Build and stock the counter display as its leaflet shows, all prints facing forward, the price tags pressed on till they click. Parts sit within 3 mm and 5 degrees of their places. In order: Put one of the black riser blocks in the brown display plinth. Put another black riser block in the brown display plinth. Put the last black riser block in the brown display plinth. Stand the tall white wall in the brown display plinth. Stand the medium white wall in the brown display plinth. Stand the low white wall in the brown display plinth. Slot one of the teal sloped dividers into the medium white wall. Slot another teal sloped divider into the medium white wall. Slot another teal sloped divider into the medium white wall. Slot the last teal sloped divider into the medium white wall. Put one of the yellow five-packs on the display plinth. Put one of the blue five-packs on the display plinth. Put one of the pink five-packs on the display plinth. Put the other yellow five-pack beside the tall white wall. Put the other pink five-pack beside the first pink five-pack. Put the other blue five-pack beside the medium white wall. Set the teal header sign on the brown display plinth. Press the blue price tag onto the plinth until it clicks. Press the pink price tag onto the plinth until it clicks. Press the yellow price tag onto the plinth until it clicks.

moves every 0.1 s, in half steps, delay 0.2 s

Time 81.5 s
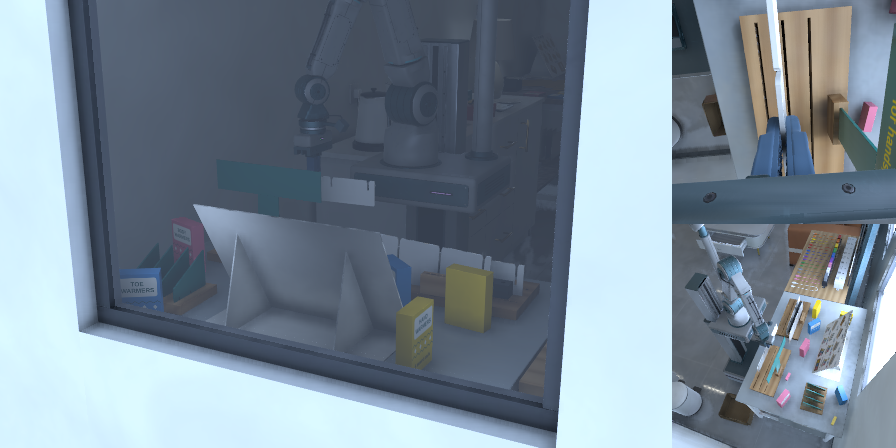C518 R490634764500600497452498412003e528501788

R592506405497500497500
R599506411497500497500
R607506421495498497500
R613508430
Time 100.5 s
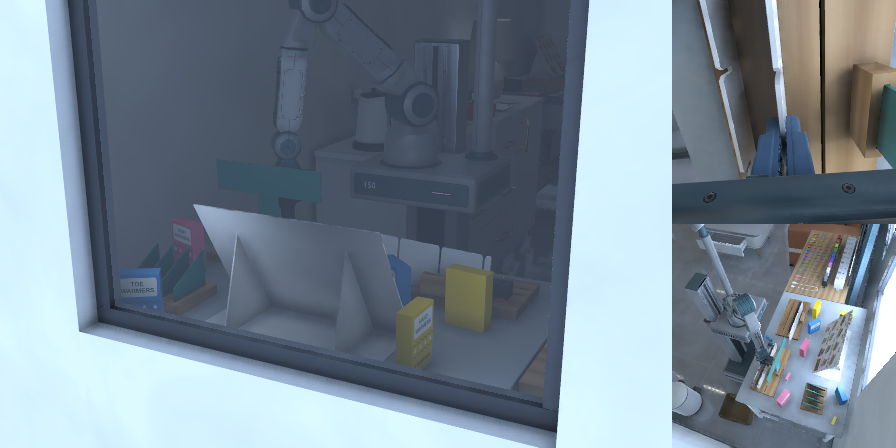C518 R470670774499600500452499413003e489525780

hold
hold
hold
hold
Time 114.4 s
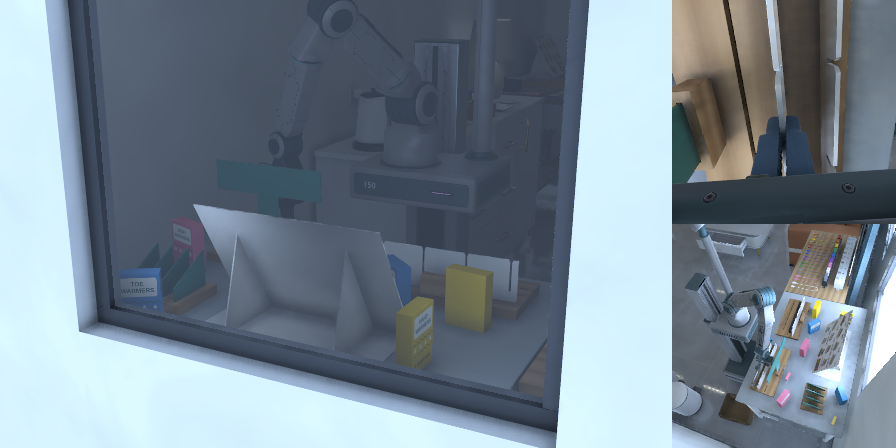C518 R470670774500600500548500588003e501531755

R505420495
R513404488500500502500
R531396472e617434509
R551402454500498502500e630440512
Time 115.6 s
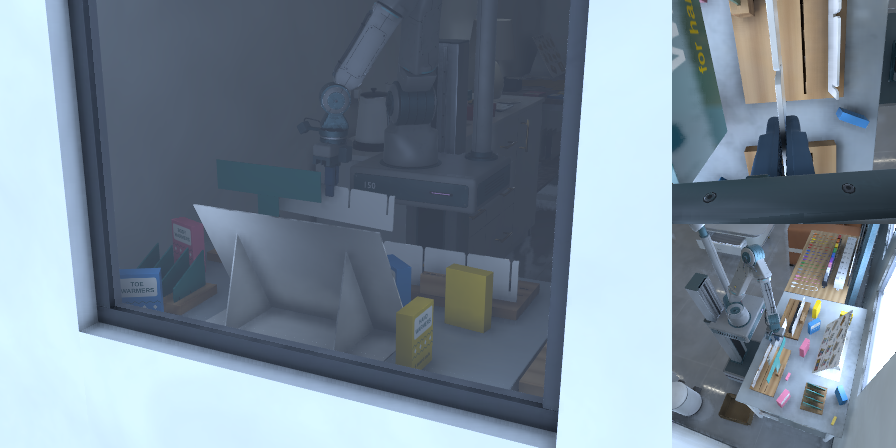C518 R501638747495600500547503588003e556509760

R611504434499500504500e592516512
R612504438499500504500e593520516
R615504443499498504500
R616506445
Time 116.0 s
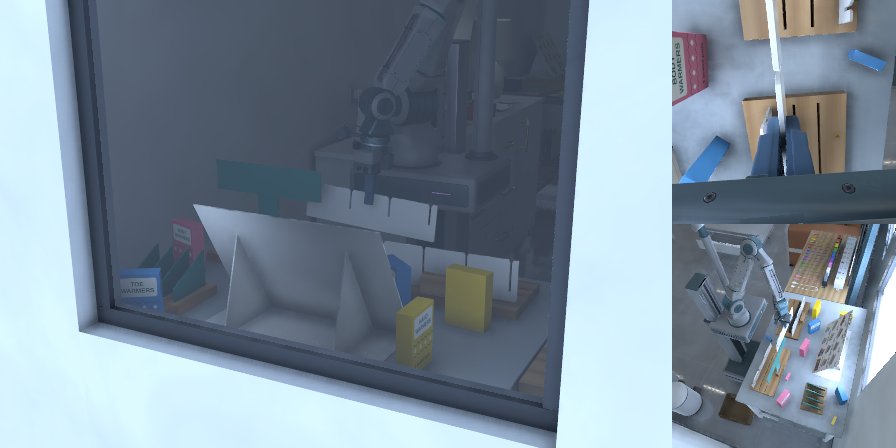C518 R524639731492600499547505588003e577512761

R618514448500500502500
R615524451500500502500
R605546457500500502500
R590564464498500502500
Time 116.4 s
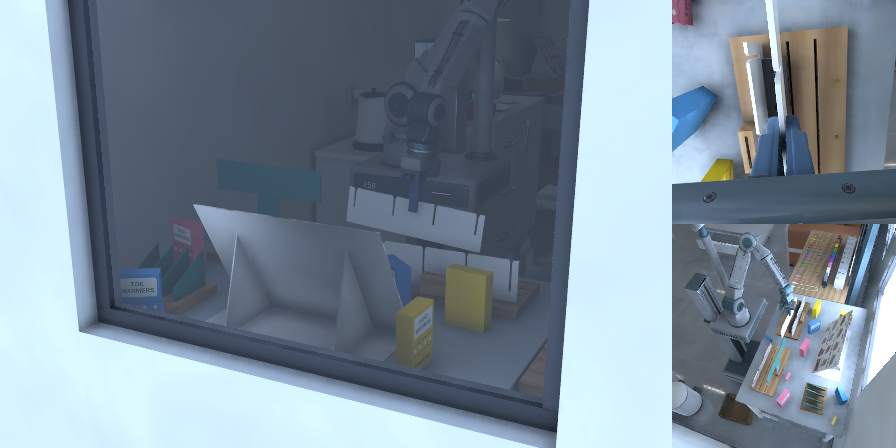C518 R549640719489599499546506588003e596518765

R558572476498498502500e545558471
R527566487
R507542495
hold
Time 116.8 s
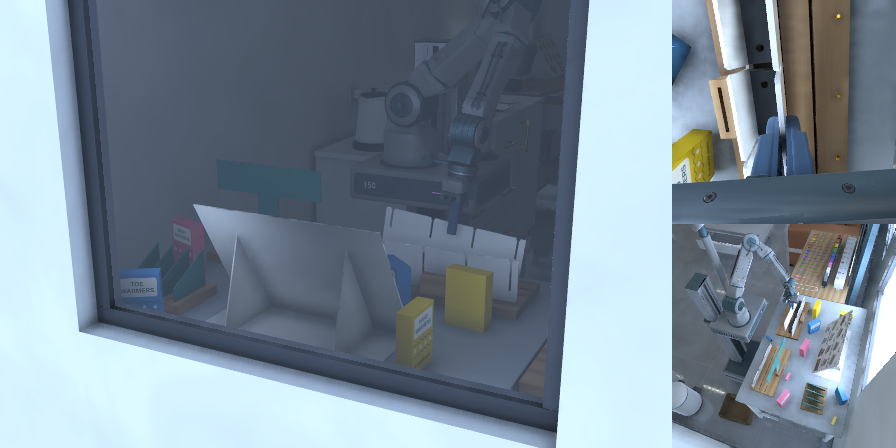C518 R569652712487599498546508589003e609529763

hold
R500498502
hold
R497508497
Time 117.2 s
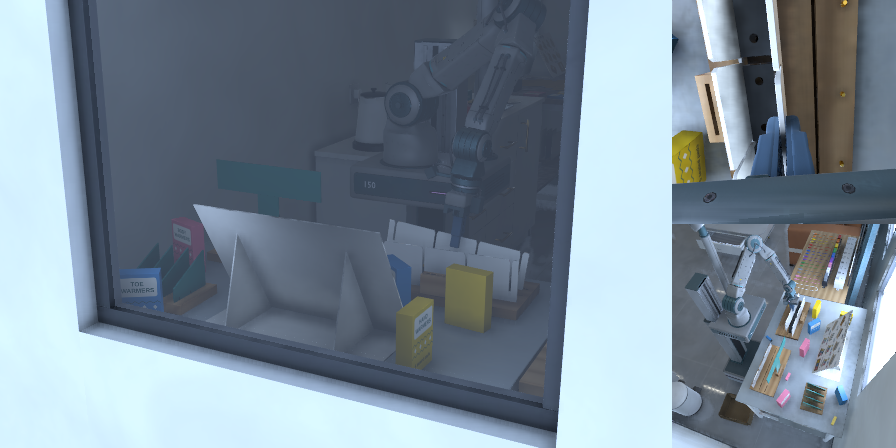C518 R570658711488599498545508589003e610533759

R495516495502502500500
R495516493
R498510498
hold
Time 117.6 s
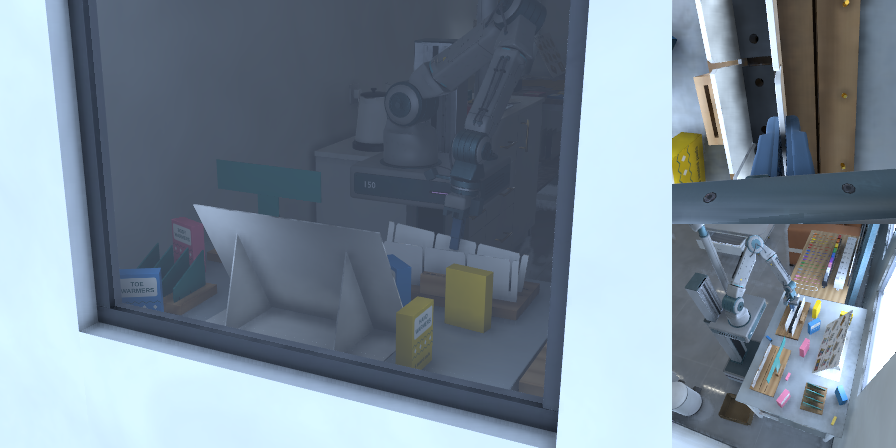C518 R569660710488599498546507589003e610534758

R501502504
hold
R502502502502500498500
R498506498505498495500
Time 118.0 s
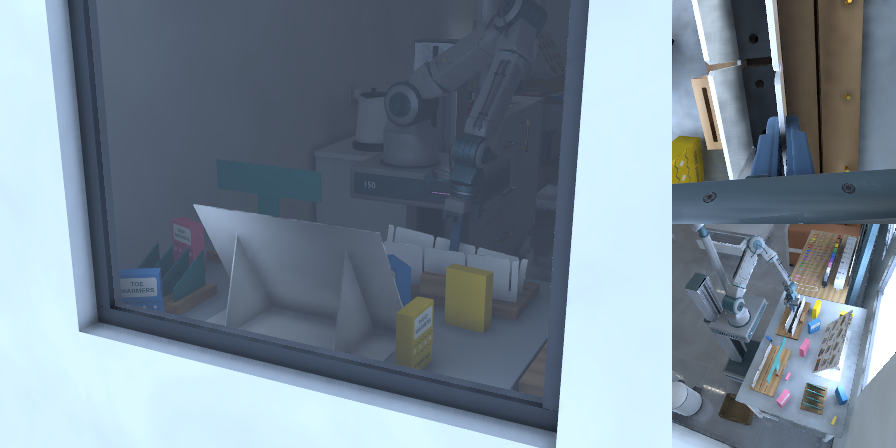C518 R569661710487599499546507588003e610535756

R495512493508498491500
R495516495506498489500
R496518499500500490500
R496518501498500491500
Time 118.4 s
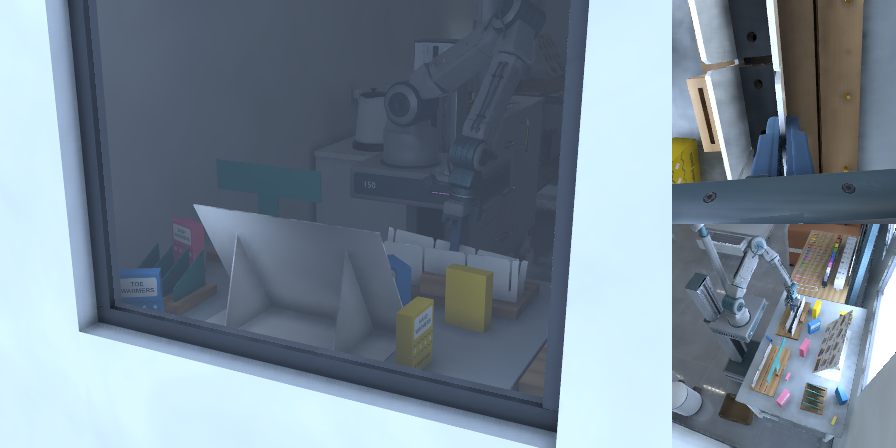C518 R569663710491600502546503589003e608536753

R495516503498500491500
R497516503497500493500
R497512503497500493500
R498506502
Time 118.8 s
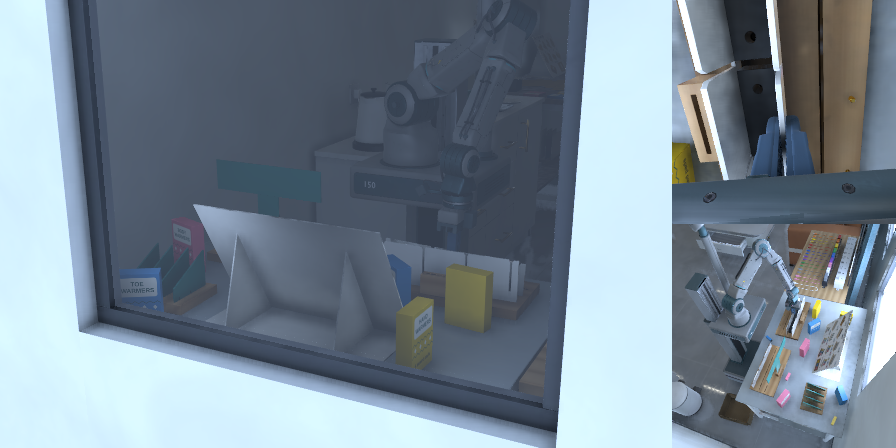C518 R568667709497600501546500589003e602536748

R500502502
hold
hold
R500500502502500500511
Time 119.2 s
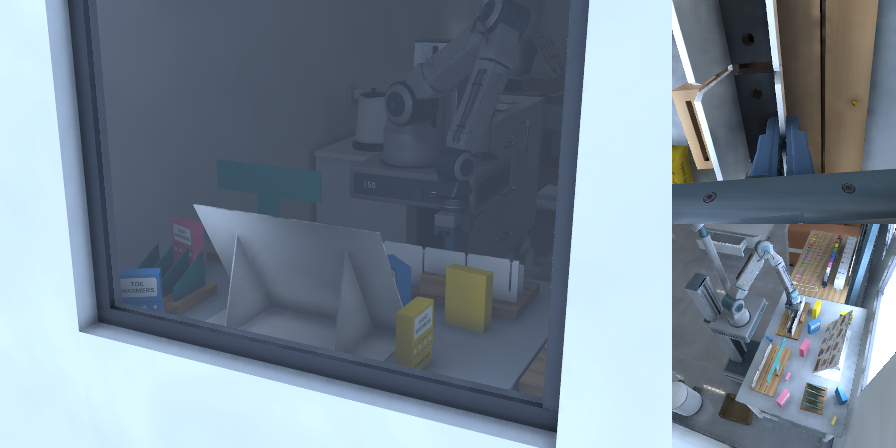C518 R568669710500600499546500589003e598536746

hold
hold
hold
hold
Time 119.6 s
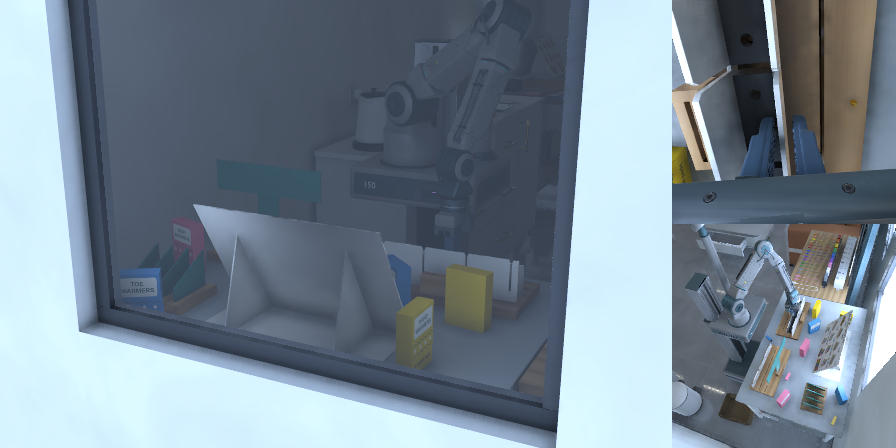C518 R568669710500600500546500589014e599536746

hold
hold
R500476500
R500450500
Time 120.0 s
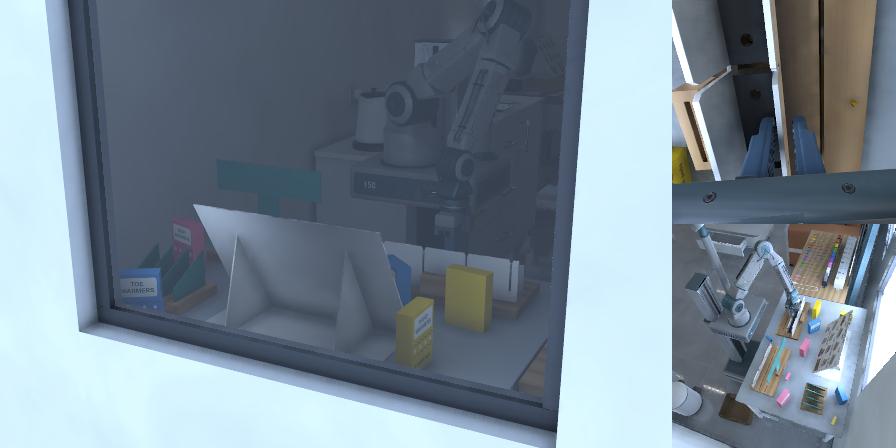C518 R568669710500600500546500589014e599536746

R495426503
R486412507
R461408520e479440559
R435414537500500500509e464438554
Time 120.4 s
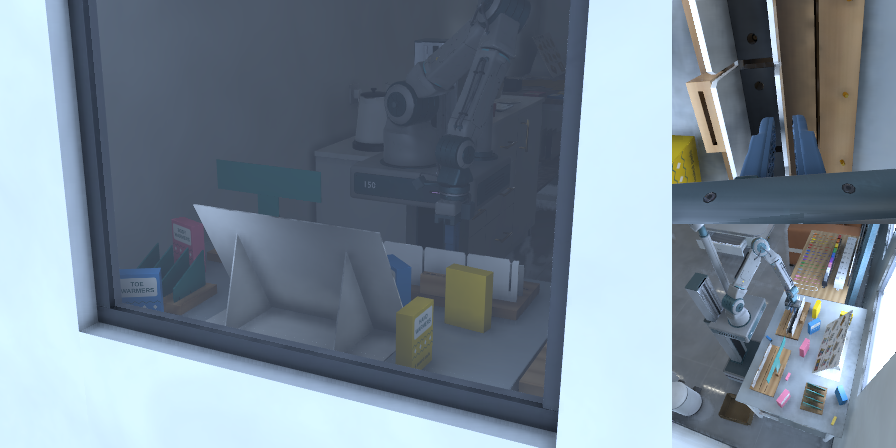C518 R567660710500600500546500589014e599530752

R411432550e447444538
R398454556e438454523
R391472560e432466510
R388482564500502500500e432472504
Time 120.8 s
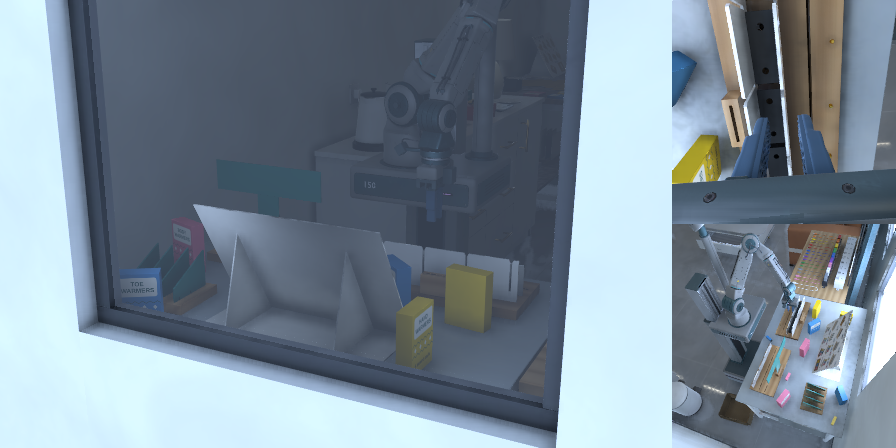C518 R555642717500600499546501589023e591517762

R389486568e430476501
R393486571e430478501
R396486574e431480506
R399488578
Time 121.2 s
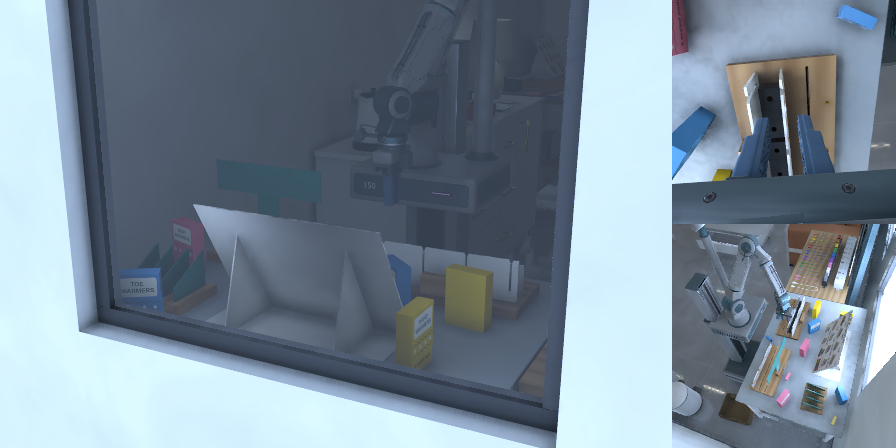C518 R531637730500600499547501588023e576510764

R400488583502502502500
R404488586
R407488588
R411492591
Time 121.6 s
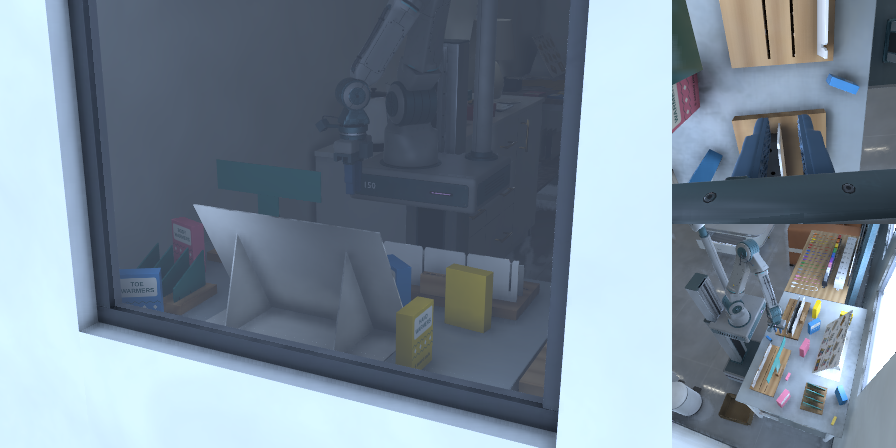C518 R509634747500600499547501588023e560506766

R414504594
R417522590e412518481
R428550577e397536463
R441576563e382548466
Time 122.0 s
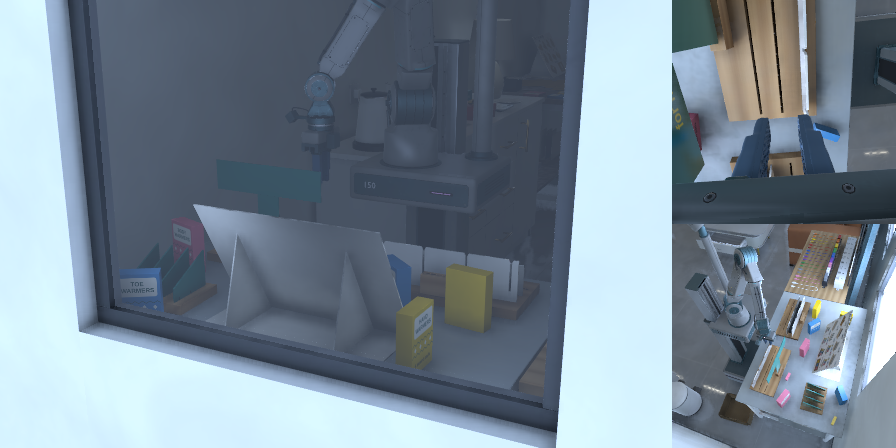C518 R491633767500600499547501588023e545505769

R457596546e372556478
R472608533e369564490
R486602519500502500500
R496582509
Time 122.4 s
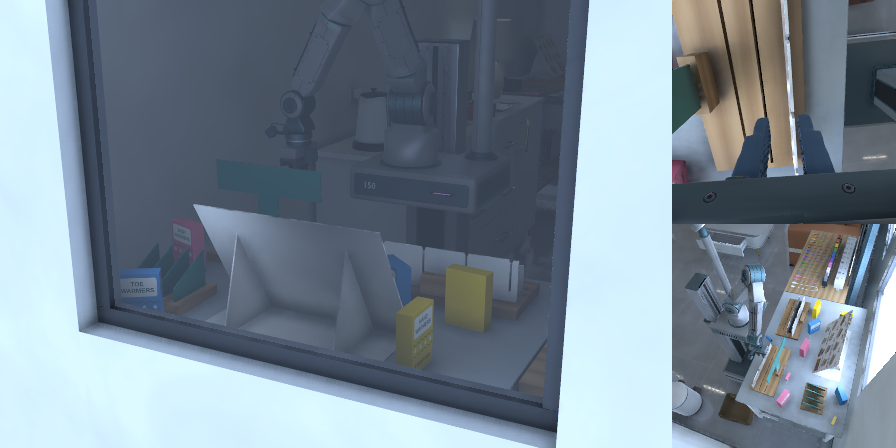C518 R478648780500600500547500588023e520514762

R500548502
hold
hold
hold
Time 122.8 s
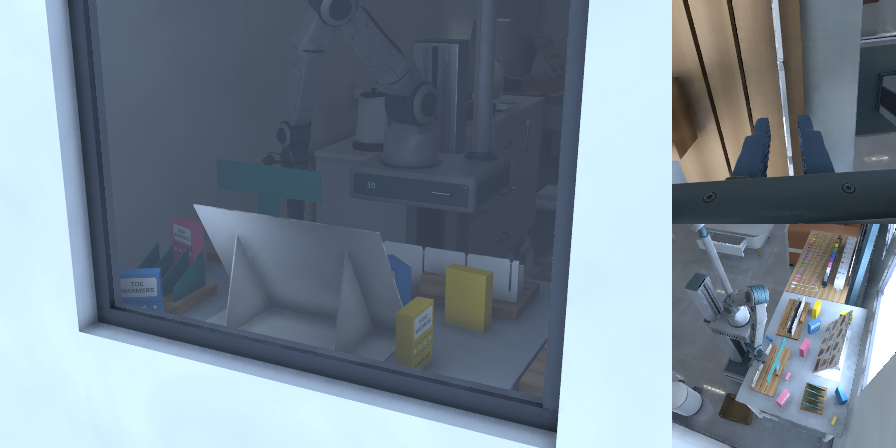C518 R475665783500600500548500588023e501525762

R500500500
hold
R500510500
R500532500
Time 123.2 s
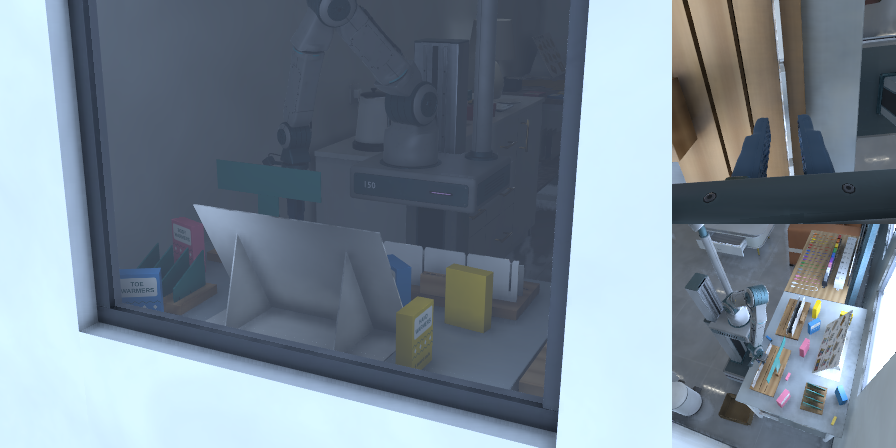C518 R476666783499600500548500588023e501525763

R498548500
R500546500
R500530500
R500514500
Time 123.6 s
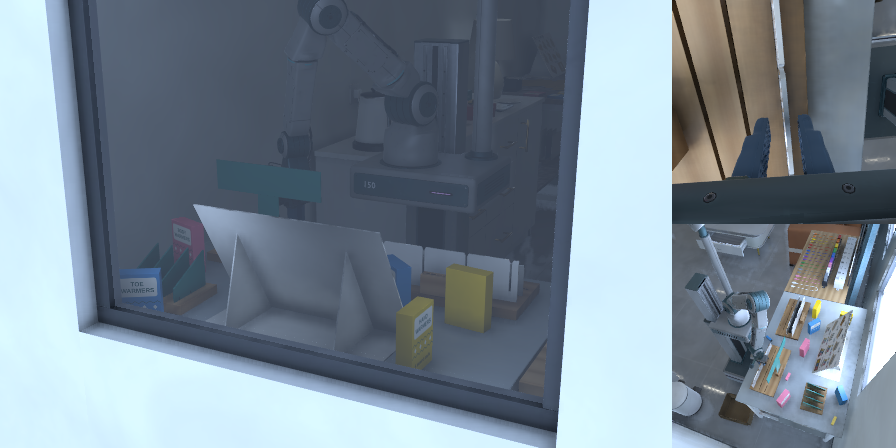C518 R475673783500600500548500588023e496530762

hold
R500500500
R502500500500500500476
hold
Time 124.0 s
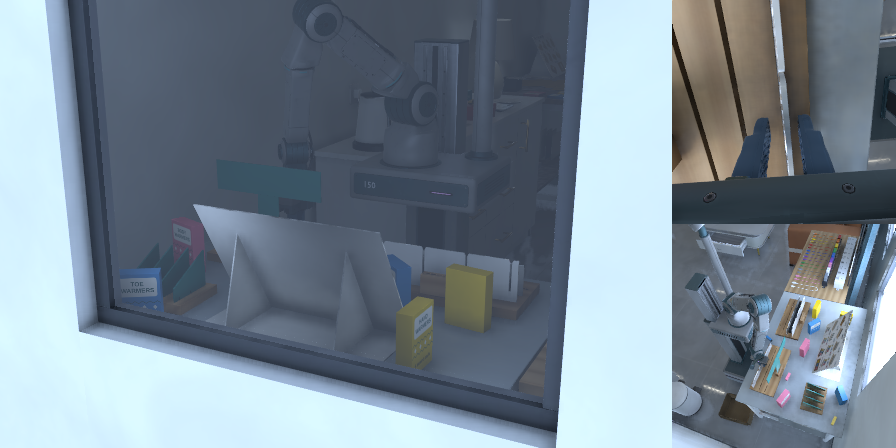C518 R475676783499600500548500588023e493533761

R500500500
hold
hold
hold
R500476500
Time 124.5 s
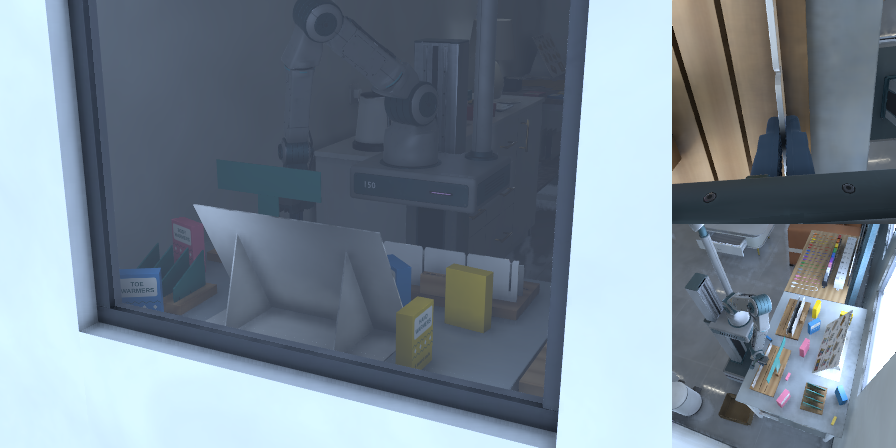C518 R475676783499600500548500588003e493533761

R500448498
R501416496500500502500
R504396491
R515384479
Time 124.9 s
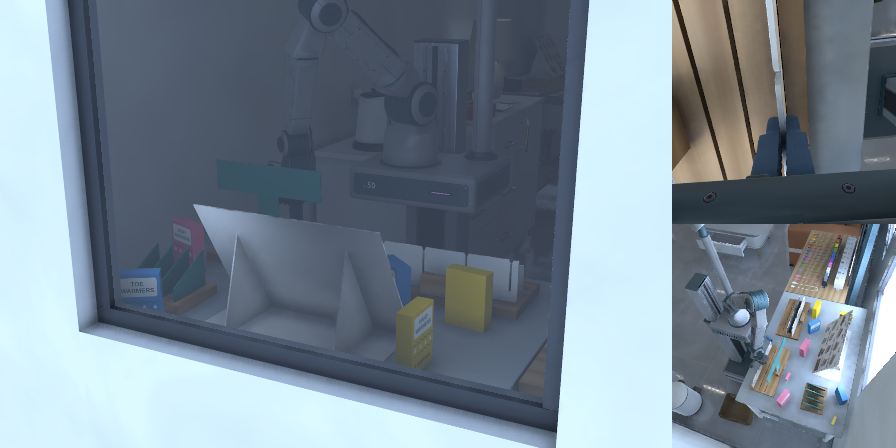C518 R475668783499600500548501588003e496528764

R526382465502500502500
R543396444e640434524
R557416424500498502500e620442551
R567444408500498502500e597460542
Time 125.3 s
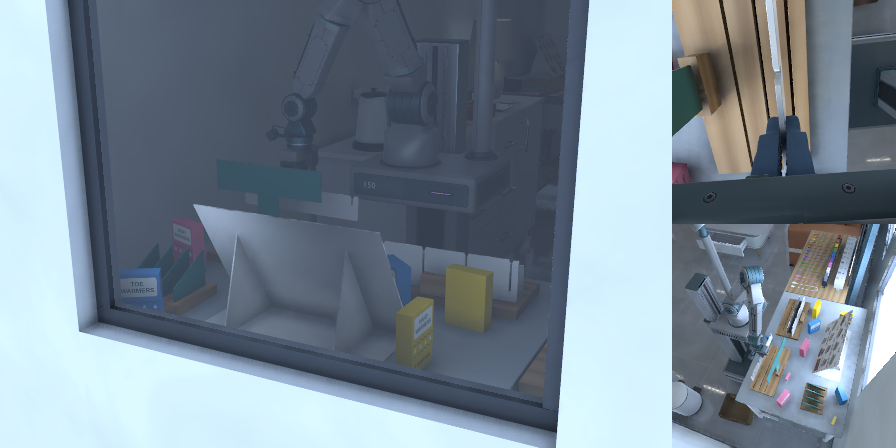C518 R479644777497600500548502588003e521512765

R575470400500500502500e583480516
R580490395501500504500e572496491
R586500398e567504482
R594506406498500502500e568508480
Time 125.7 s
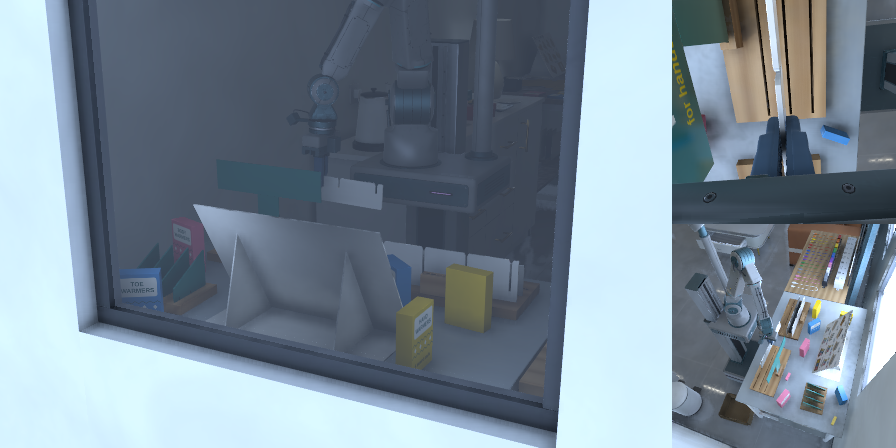C518 R494634757496600500548502588003e543503772

R601506413497500503500e571510485
R607506423e575510492
R614506435499500504500e576512498
R620506446e578512507
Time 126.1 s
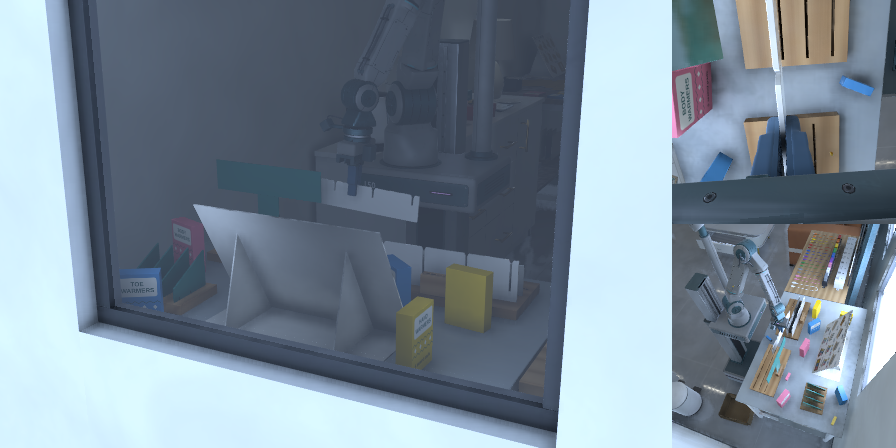C518 R515635738492600499547504588003e559505768

R622506455498500502500e579512513
R625510464498498502500
R627516470500498502500
R622532475500500502500
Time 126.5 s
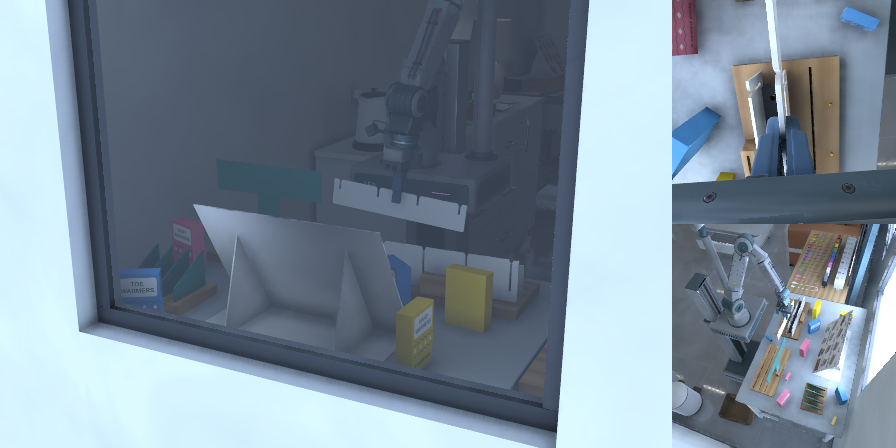C518 R541636726490600499547506588003e576507769

R613552478500500502500
R592578481500500502500
R568598486500500502500
R539596492
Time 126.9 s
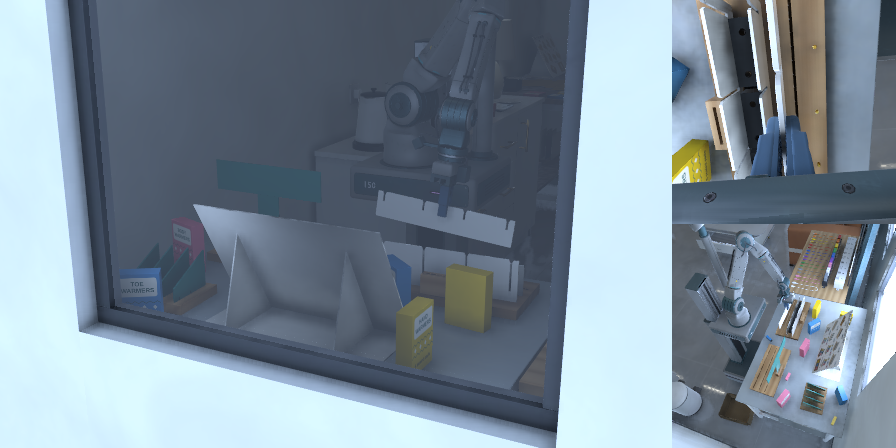C518 R566645721488599499546507589003e594514770

R515578497
R500544500
hold
hold
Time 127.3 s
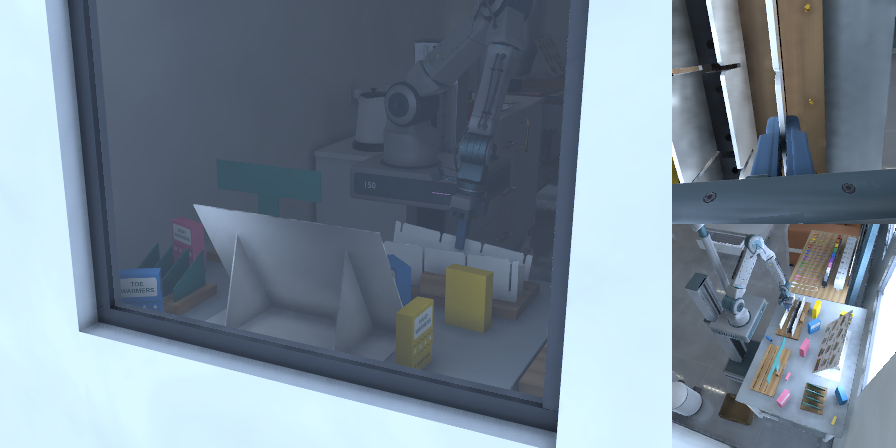C518 R574664720487599499546507588003e601527758

hold
hold
R500500500
R500504500
R498514498
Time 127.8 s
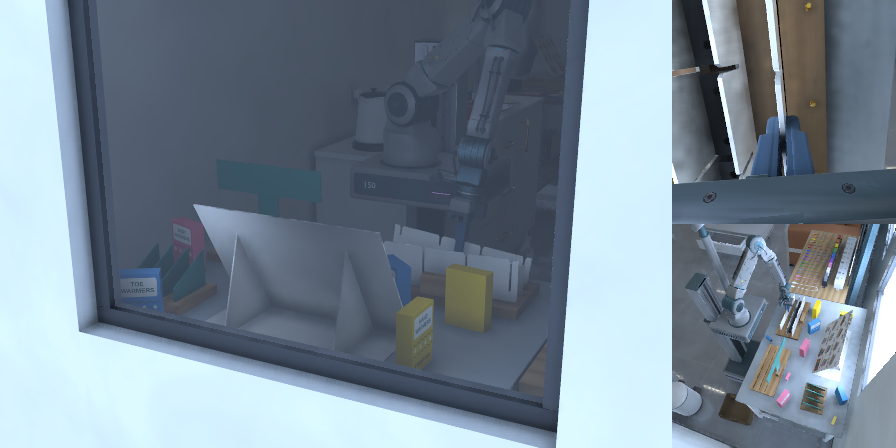C518 R574664720488599498546507588003e600527756

R497518495
R498514498
R500506500
R499504504
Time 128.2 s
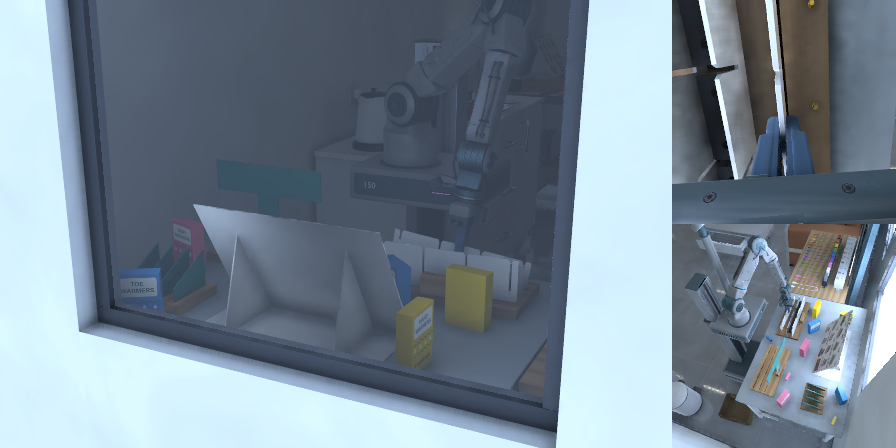C518 R573667719488599498546507588003e600529753

R501504504
R501504504504500501500
R500506502506500499500
R499510496507498495500
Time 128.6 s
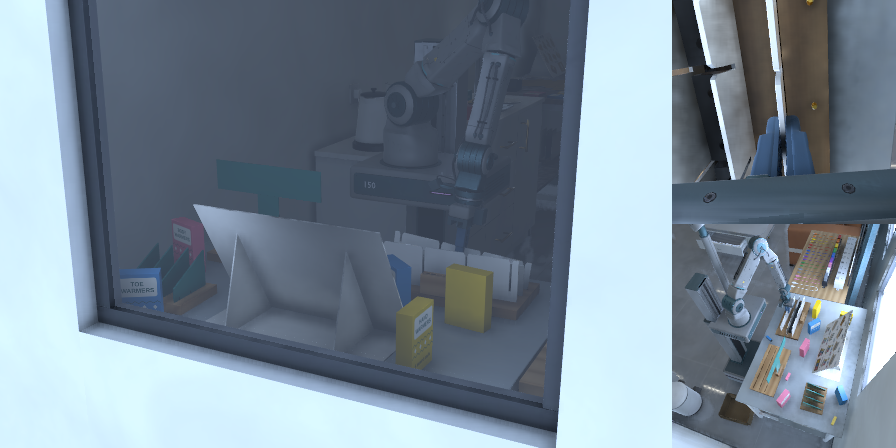C518 R574667719489599498546507588003e599529752

R497514495506498491500
R497518497502498490500
R498520500498500489500
R498518502498500491500
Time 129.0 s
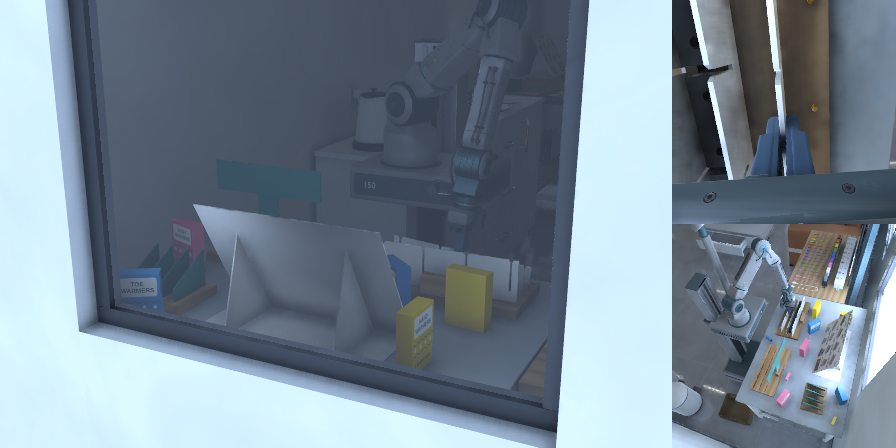C518 R573670719492600502546501589003e597531749

R498516500497500493500
R498514502497500493500
R500510502
hold
